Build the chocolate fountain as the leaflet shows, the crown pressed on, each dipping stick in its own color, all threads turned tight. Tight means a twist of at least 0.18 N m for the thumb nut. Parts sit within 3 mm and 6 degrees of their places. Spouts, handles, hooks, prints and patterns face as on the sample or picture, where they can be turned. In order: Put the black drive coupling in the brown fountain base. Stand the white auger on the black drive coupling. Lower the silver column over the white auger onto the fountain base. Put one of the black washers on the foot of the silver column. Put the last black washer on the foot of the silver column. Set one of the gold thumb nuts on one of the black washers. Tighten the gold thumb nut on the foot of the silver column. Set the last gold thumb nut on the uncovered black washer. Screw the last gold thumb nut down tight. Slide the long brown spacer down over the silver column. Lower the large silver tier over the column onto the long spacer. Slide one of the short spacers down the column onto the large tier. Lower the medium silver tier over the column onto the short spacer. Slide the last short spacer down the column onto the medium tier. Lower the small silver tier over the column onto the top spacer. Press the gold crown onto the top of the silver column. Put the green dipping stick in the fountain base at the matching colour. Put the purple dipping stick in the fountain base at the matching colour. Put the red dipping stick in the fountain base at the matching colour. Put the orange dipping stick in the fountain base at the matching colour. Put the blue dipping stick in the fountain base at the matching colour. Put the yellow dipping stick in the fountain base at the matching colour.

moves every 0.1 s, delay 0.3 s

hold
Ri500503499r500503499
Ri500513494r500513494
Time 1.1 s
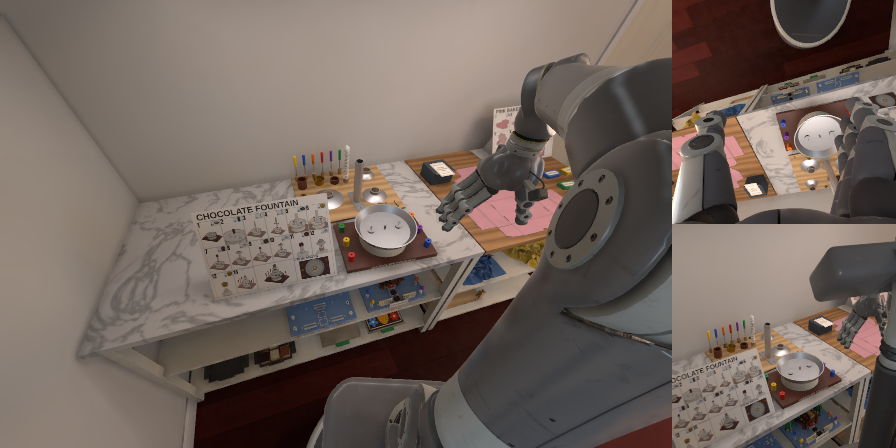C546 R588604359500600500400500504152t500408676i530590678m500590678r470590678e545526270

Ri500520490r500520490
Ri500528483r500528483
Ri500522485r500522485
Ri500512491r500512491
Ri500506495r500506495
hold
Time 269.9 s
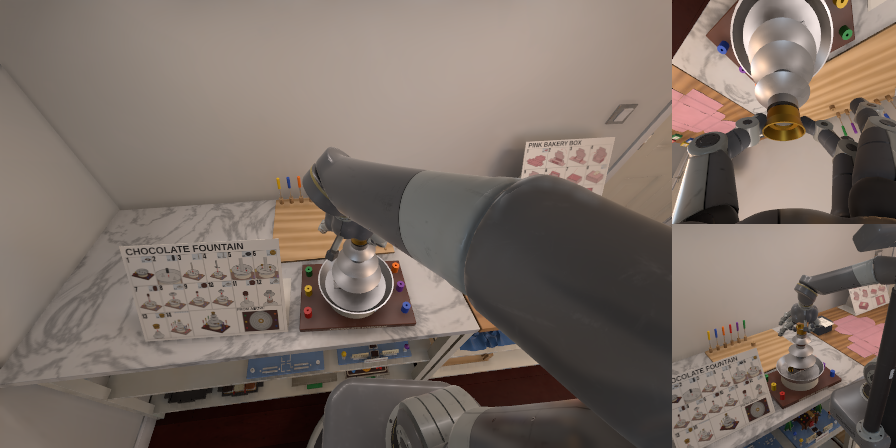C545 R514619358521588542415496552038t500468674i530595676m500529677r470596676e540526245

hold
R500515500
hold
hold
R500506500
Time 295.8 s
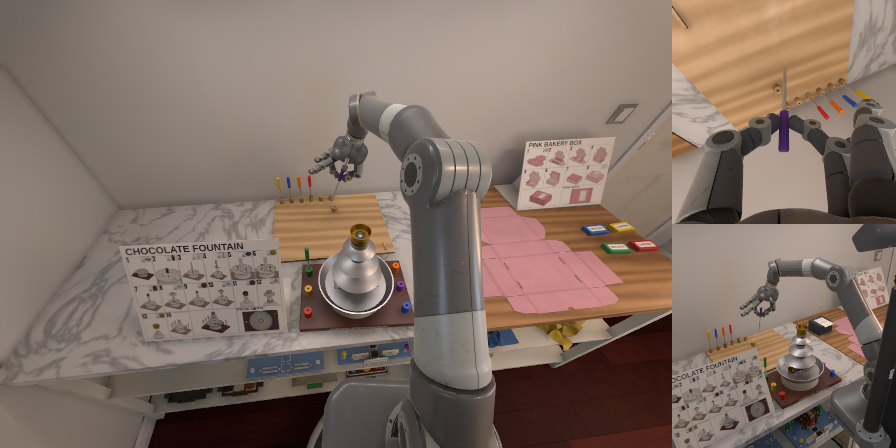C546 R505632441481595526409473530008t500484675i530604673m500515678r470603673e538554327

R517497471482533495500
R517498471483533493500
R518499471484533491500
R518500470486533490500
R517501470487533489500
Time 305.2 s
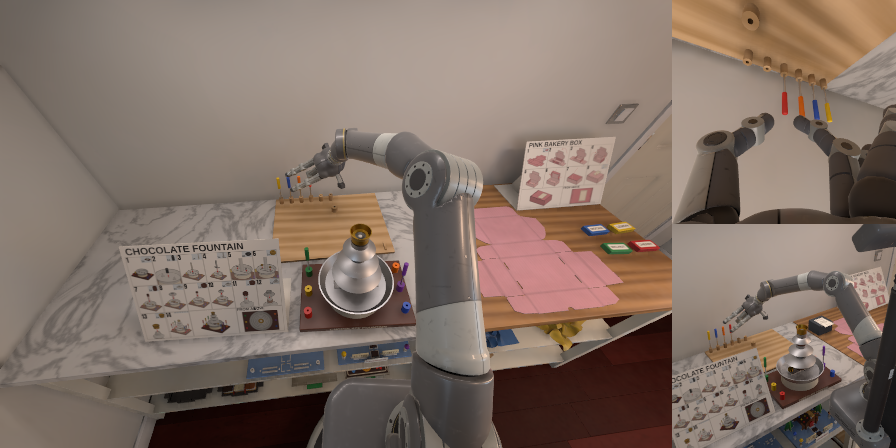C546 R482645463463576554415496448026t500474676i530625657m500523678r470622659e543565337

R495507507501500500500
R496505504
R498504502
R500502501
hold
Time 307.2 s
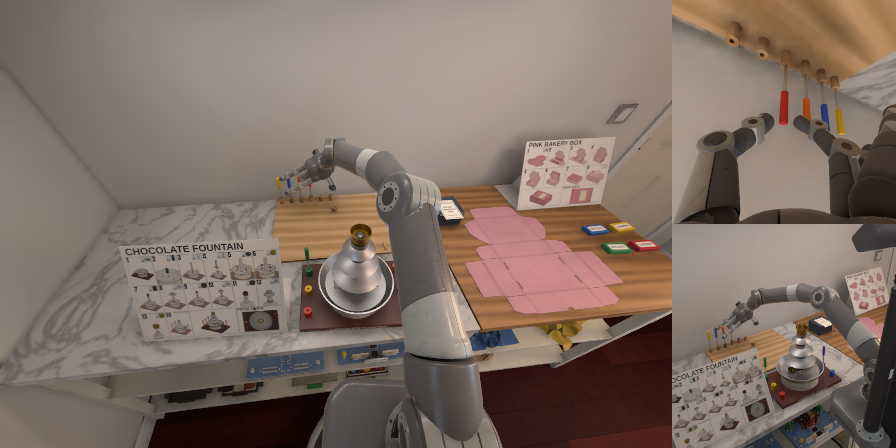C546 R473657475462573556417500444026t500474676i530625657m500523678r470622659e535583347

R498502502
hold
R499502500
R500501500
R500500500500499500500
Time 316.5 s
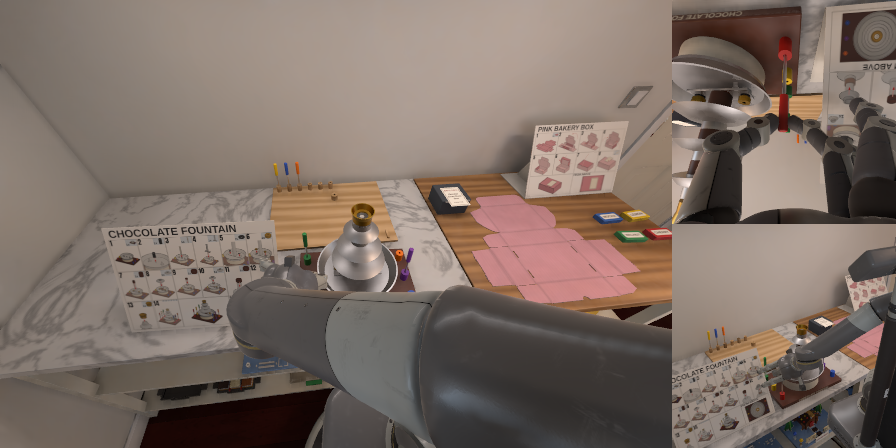C546 R477634336503572569400499506009t500482675i530594676m500514678r470595677e542526245

R500512500
R501510500
R501507500
R500505500
R500504500
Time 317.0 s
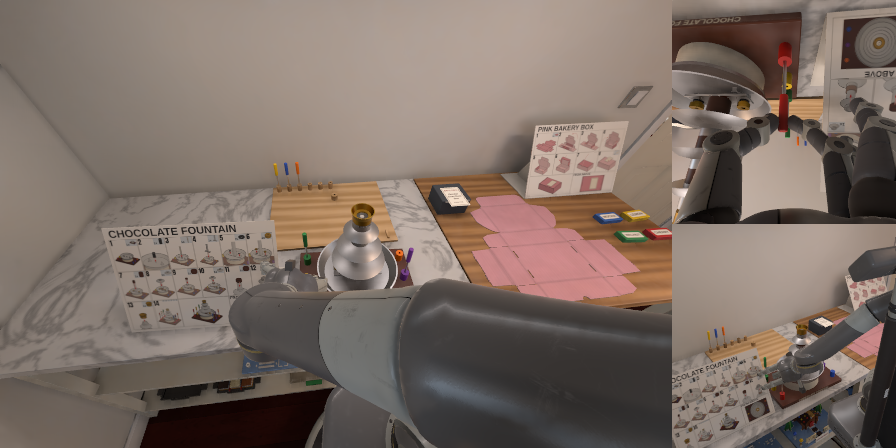C546 R477638336503572569400499506009t500482675i530594676m500514678r470595677e540525248

hold
hold
hold
hold
Rt500504499m500495499
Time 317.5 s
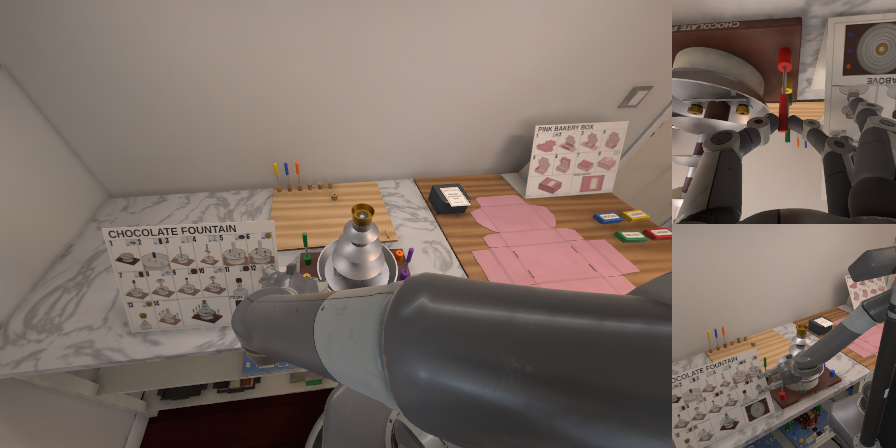C546 R477640336503572569400499506009t500482675i530594676m500514678r470595677e539525250

Rt500499500m500499500
Rt500498500m500501500
Rt500497500m500503500
Rt500496500m500504500
Rt500494500i500509496m500508500r500509496
Rt500496500i500517491r500517491
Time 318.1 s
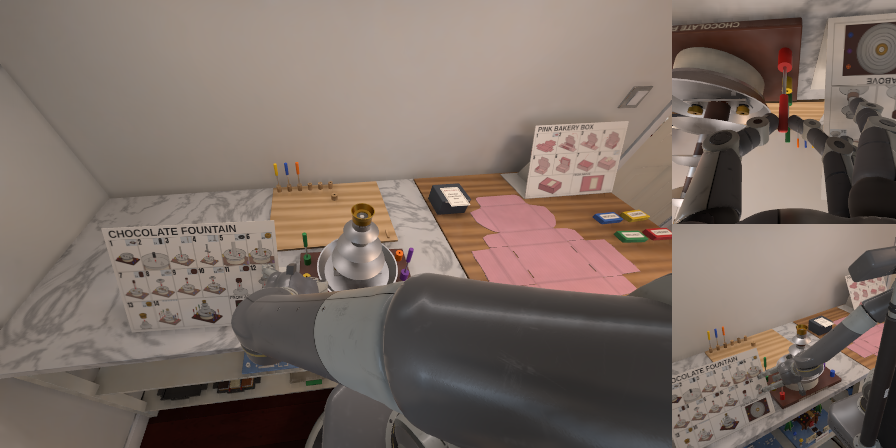C546 R477640336503572569400499506011t500480676i530594676m500515678r470595677e539525250

Ri500520488r500517490
Ri500516489r500514491
Ri500514489r500511491
Ri500510492r500510492
Ri500507495r500508493
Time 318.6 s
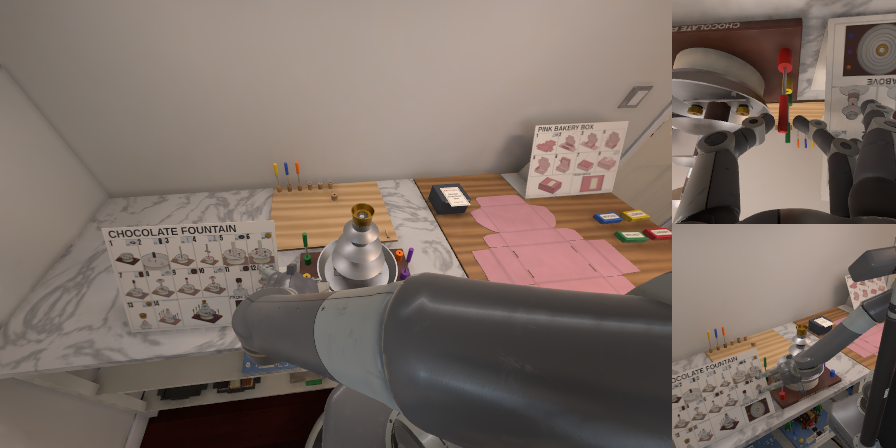C546 R477640336503572569400499506024t500475676i530609669m500523678r470609669e538525250

Rr500506495
Ri500501499
hold
R500498500
R500491500e500492501
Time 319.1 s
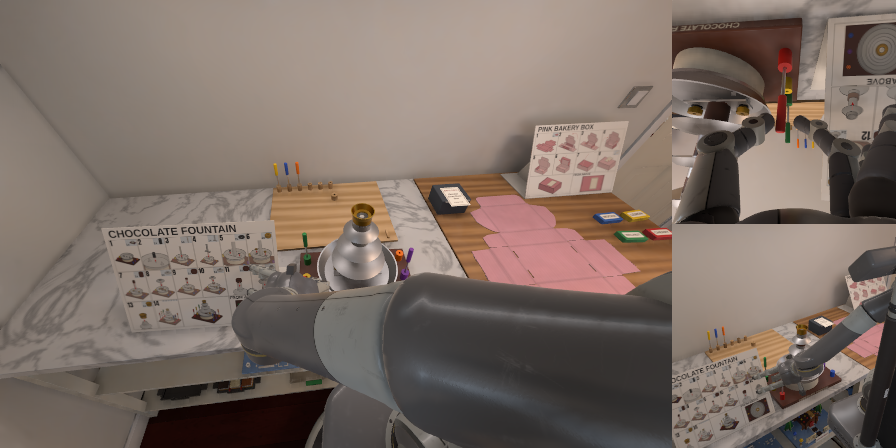C546 R477640336503572569400499505025t500475676i530625657m500523678r470623658e538525250

R500483500e500482501
R500477500e500479499
R500475500e502480496
R500477500e502480498
R501480500e500480501
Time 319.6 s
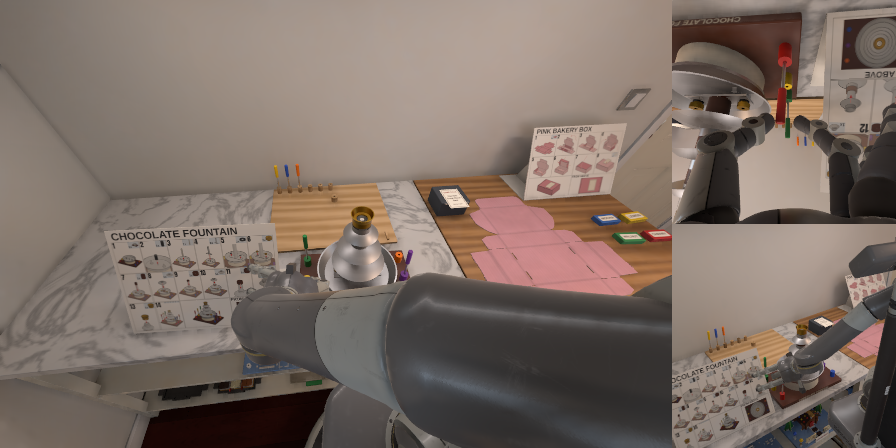C546 R477640336503572569400499505025t500475676i530624657m500523678r470625657e539525250

R501483500e498479503
R500489500e496481506
R500496500
hold
hold
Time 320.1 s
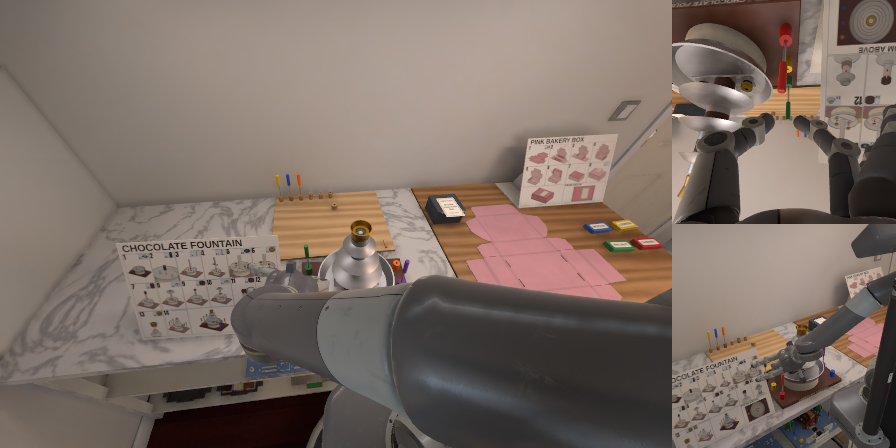C546 R477639336503572569400499506025t500475676i530624657m500523678r470625657e539525249

hold
hold
R500495500
R500490500
R500484501
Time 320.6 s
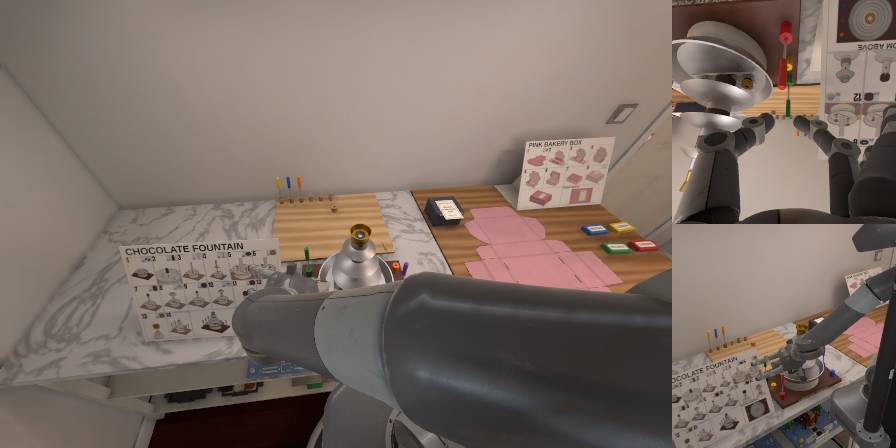C546 R477640336503572569400499506025t500475676i530624657m500523678r470625657e539525250

R499479504499500500500
R496476516497499500500
R494476530495499500500
R492476543492497500500
R492476551489495500500
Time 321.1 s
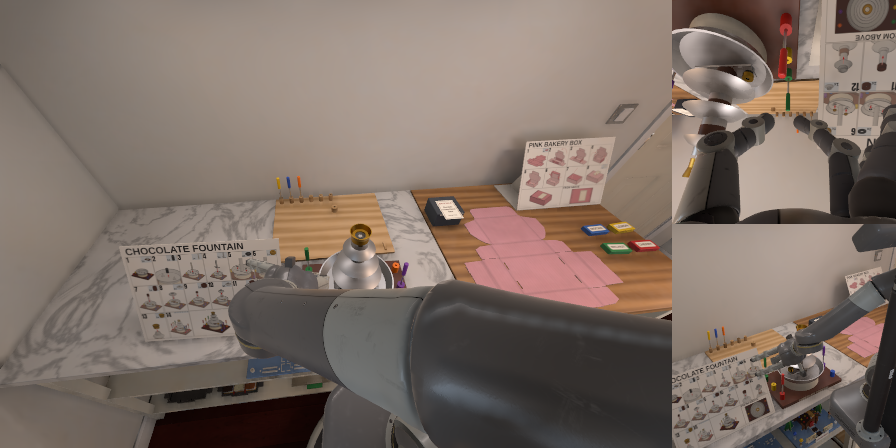C546 R477634337503572569400499505025t500475676i530624657m500523678r470625657e542526246

R493477555488494500500
R494480556488493500500
R495486558489491499500
R496491559490490499500
R497497560493490500500
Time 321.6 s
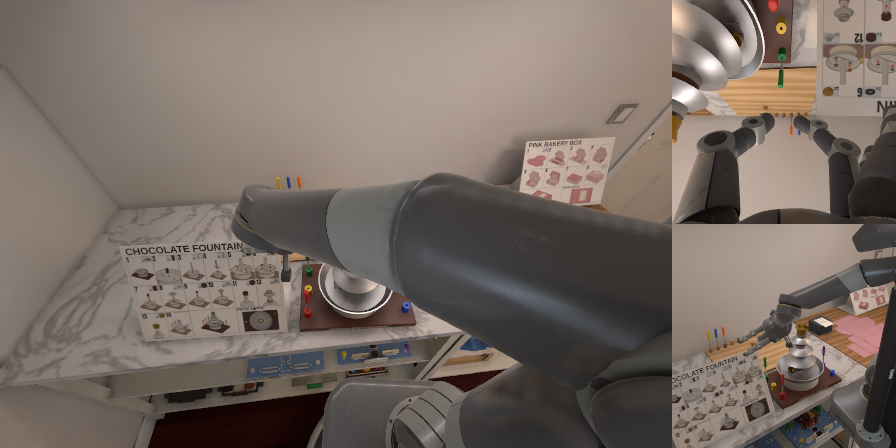C546 R473621361499583555400500499025t500475676i530624657m500523678r470625657e537525257

R497503560496489500500
R498509559500488500500
R499514558503488501500
R500519556506488502500
R500523554509488503500
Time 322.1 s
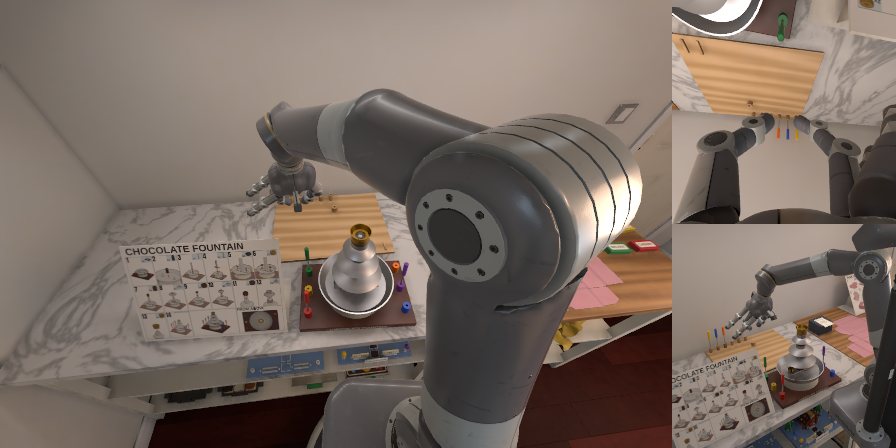C546 R471617393492592539402500481025t500475676i530624657m500523678r470625657e526529285

R500526552511489505500
R499527552512489506500
R499529551512490506500
R498530550512491506500
R497530549512492506500
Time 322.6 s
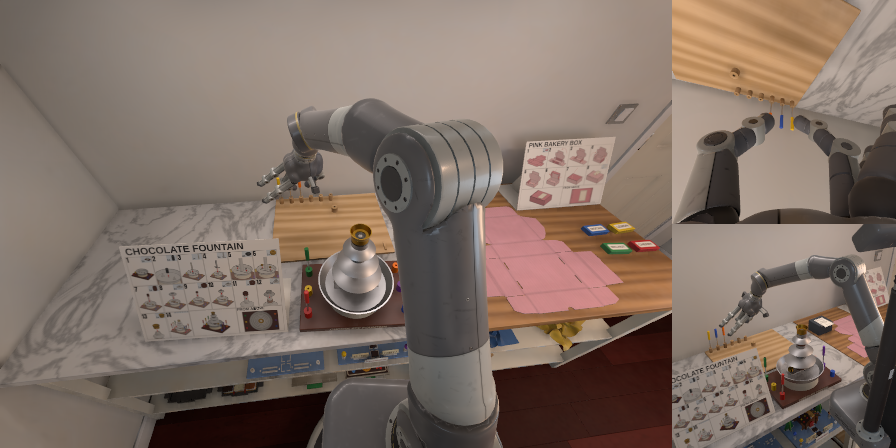C546 R470629424480587545408499460025t500475676i530624657m500523678r470625657e525540308

R496530549510493506500
R494527544508495504500
R493524537506497503500
R492518526504498502500
R494513519
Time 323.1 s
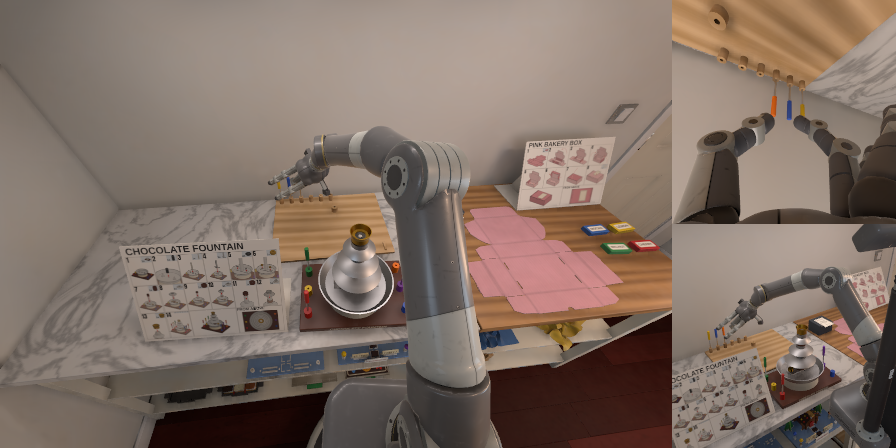C546 R469645453463575555416499446025t500475676i530624657m500523678r470625657e532558331

R493509512
R493508507
R495505504501500501500
R497503502
hold
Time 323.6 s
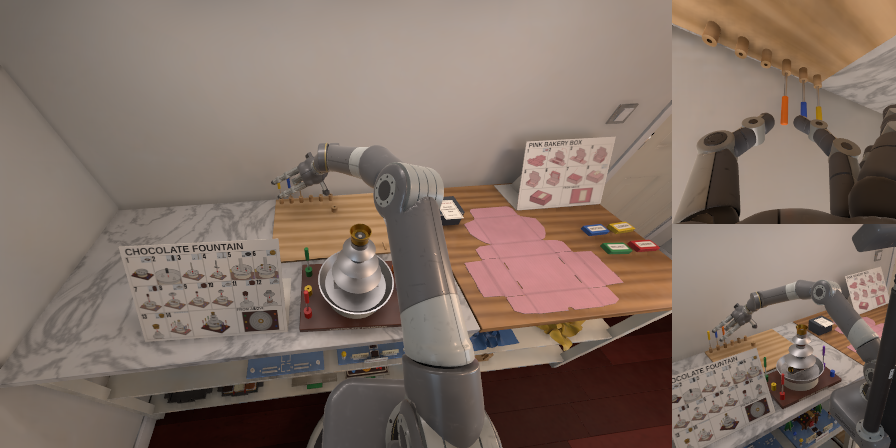C546 R466655468460571558418500443025t500475676i530624657m500523678r470625657e532574342

hold
R500500500
hold
hold
hold
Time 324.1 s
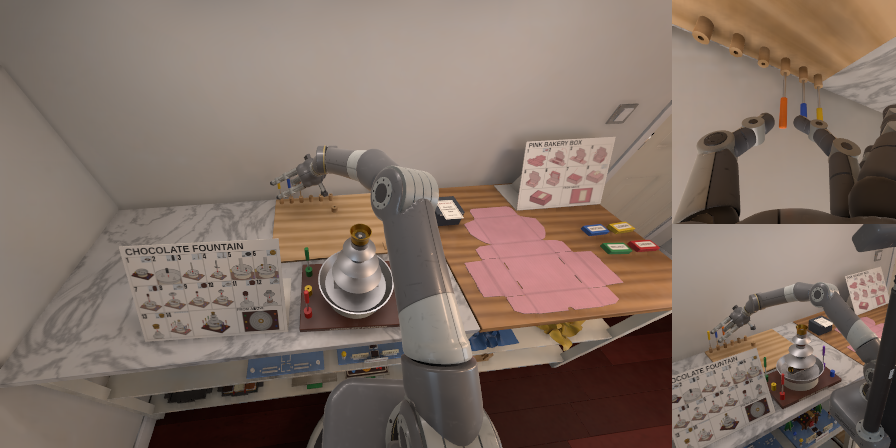C546 R465657469459570558418500443025t500475676i530624657m500523678r470625657e531576343

R499503502
R497506504
R494511507500500499500
R493512511
R493513510
R494511509
R496507507
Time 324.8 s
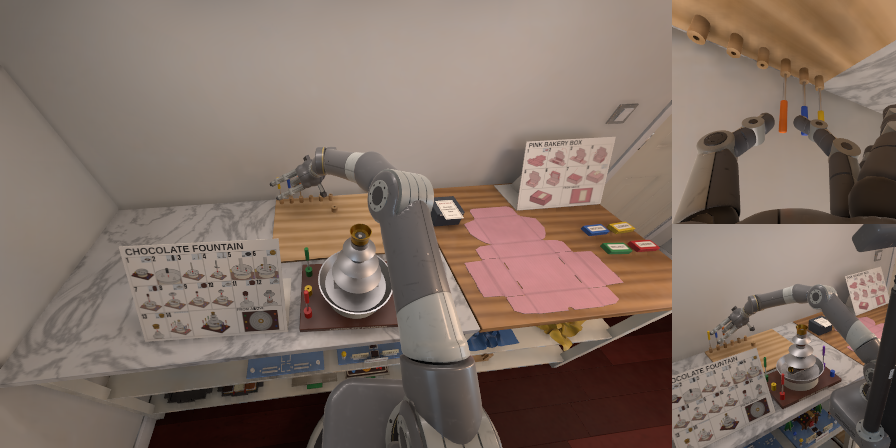C546 R463660471460571558418500443025t500475676i530624657m500523678r470625657e529580345

R497505505
R498504503
R499503502
R499501501
hold
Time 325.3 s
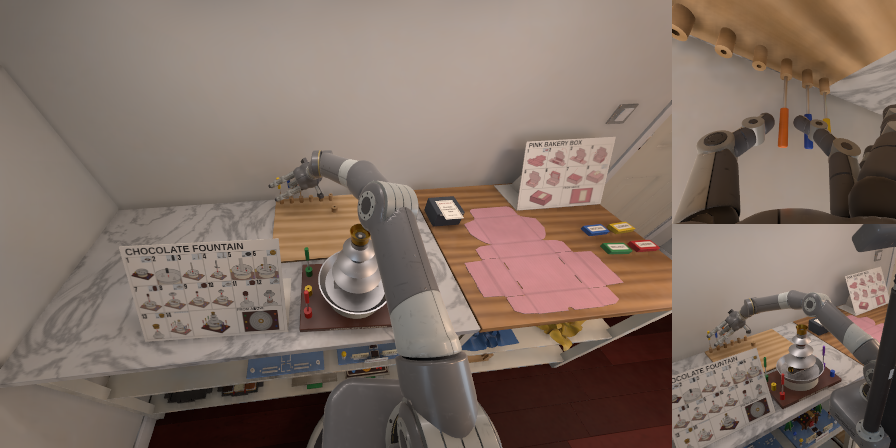C546 R460665476460571558418500443025t500475676i530624657m500523678r470625657e525588348

R500500500
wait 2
Rt500504501m500494500
hold
Rt500505500m500494500
Rt500506500m500494500
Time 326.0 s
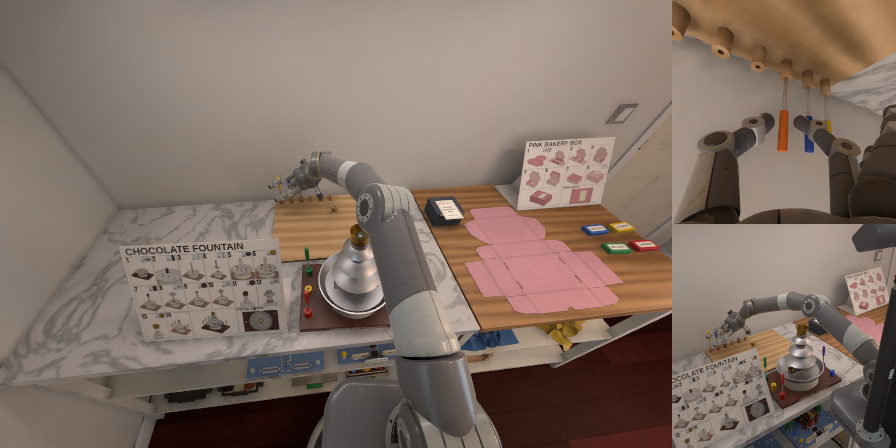C546 R460666476460571558418500443025t500475676i530624657m500523678r470625657e525590349

Rt500506500m500494500
Rt500506500m500494500
Rt500502499m500497498
Rt500505498i500497503m500491496r500497503
Rt500508496i500493506m500486493r500493506
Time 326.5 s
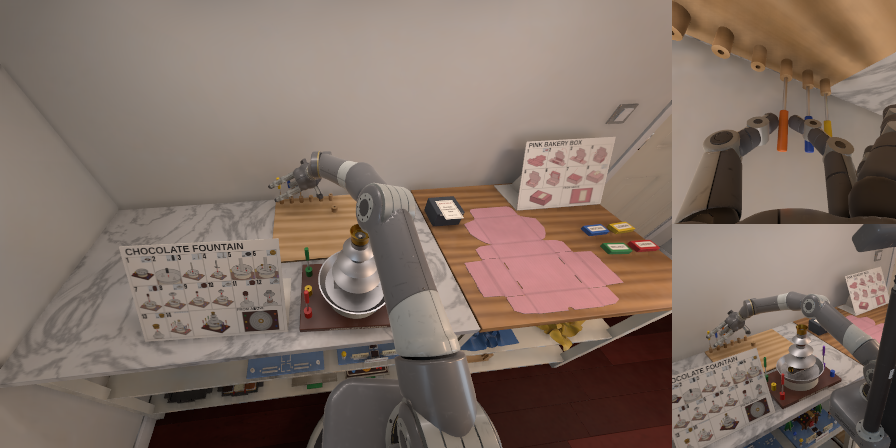C546 R460666476460571558418500443011t500481676i530624657m500515679r470625657e525590349

Rt500509496i500493506m500484493r500493506
R500498500t500510496i500492506r500492506
R500495500i500492506r500492506
R500490500i500492506r500492506
R500484500i500492505r500492505
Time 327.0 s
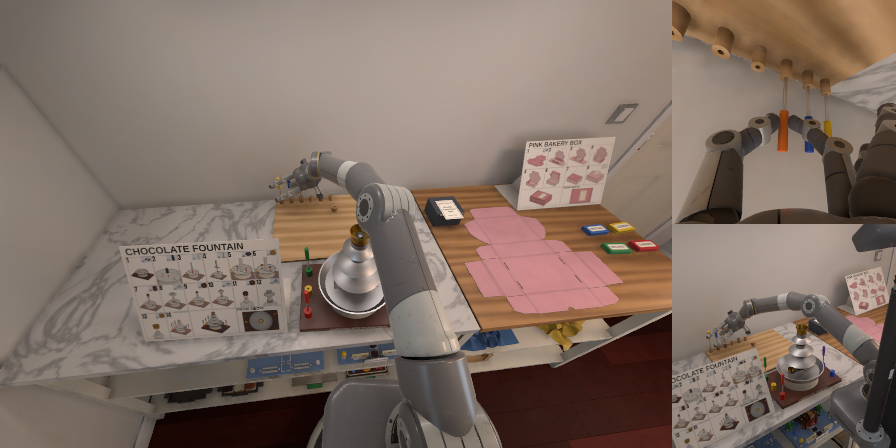C546 R460666476460571558418500443008t500483676i530619662m500514678r470619662e525590349

R502478499i500492505r500492505
R504475496i500492505r500493504
R510475489498501500500i500492505r500492504
R519478480495504501500i500493504
R527482472492508502500r500494503
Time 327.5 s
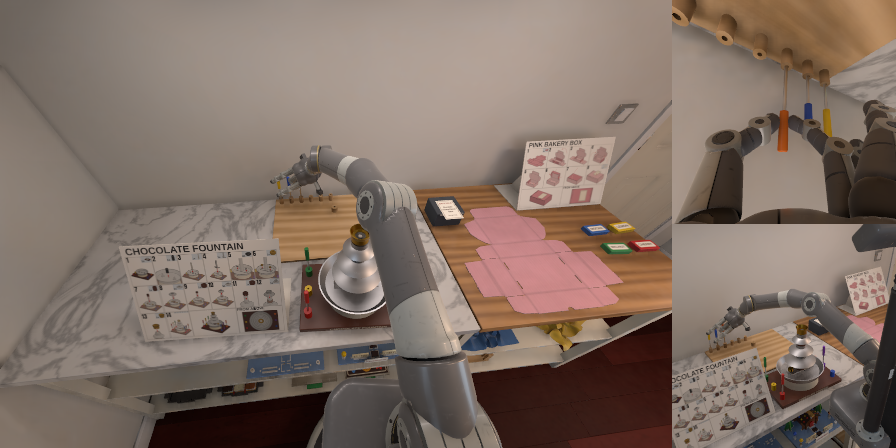C546 R460659476460571558418500443008t500483676i530607670m500514678r470607670e525586347

R532485467487513502500r500494503
R532488465484517502500
R530491467483520502500
R528493470482521501500i500498500
R525494473483522500500
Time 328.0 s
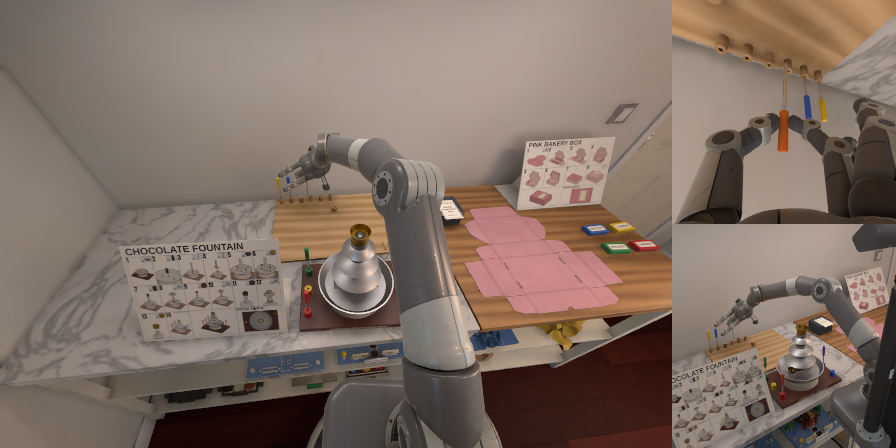C546 R471648464465576554412492454008t500483676i530599675m500514678r470598675e530568338

R523495475484524500500i500498501
R522495476485524499500
R522496477486524498500
R520497478486525497500
R519497479487526496500
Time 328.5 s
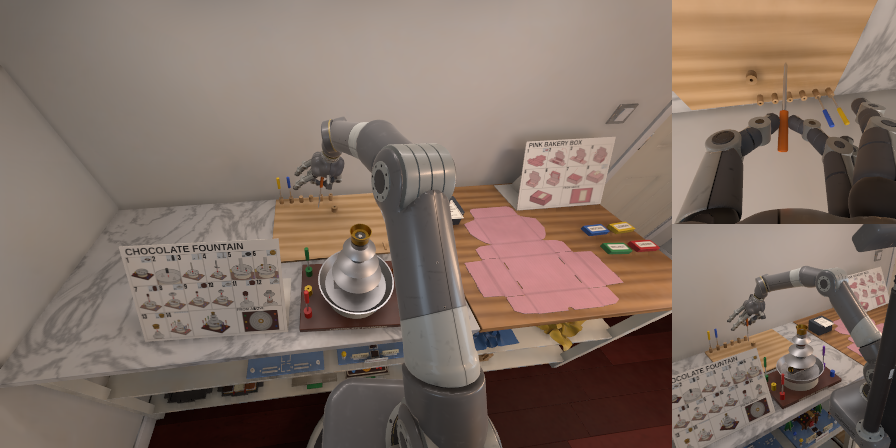C546 R487644447482590540402481498008t500483676i530596675m500514678r470595676e527556328

R519498479489526495500
R519498479490525494500
R519498480491526493500e482506500
R519499480492526492500
R518500479493526491500
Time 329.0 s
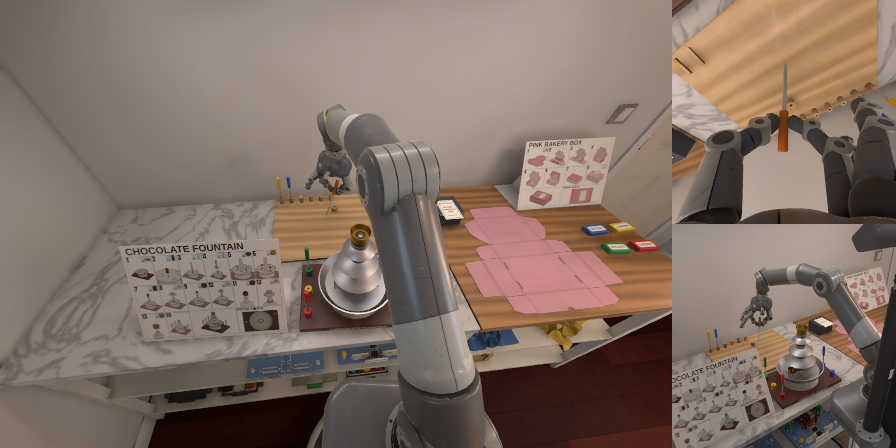C546 R499642435501598522412491547008t500483676i530596676m500514678r470595676e520554325

R519499479494526490500
R519500479495526489500
R519501479496525488500
R520501479497525488500
R521500478499525487500
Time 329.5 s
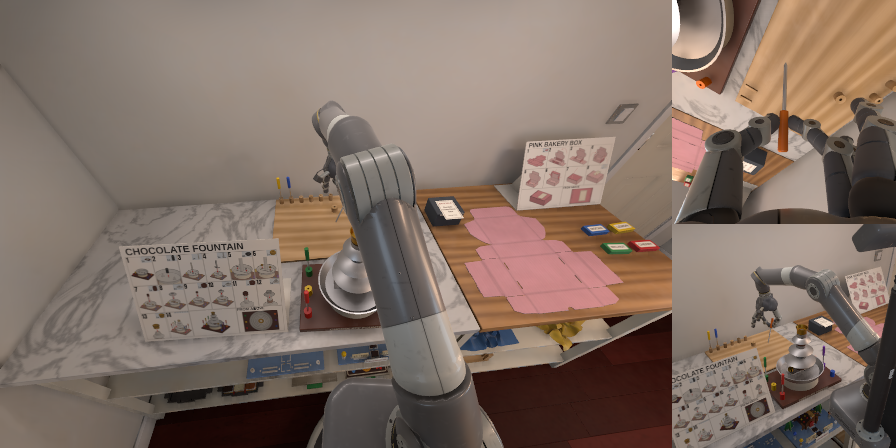C546 R511641423522598503446509583008t500483676i530596676m500514678r470595676e512557325

R522501477499524485500
R522501475500523485500
R524502474501523484500
R527502471502522483500
R529504469502521483500
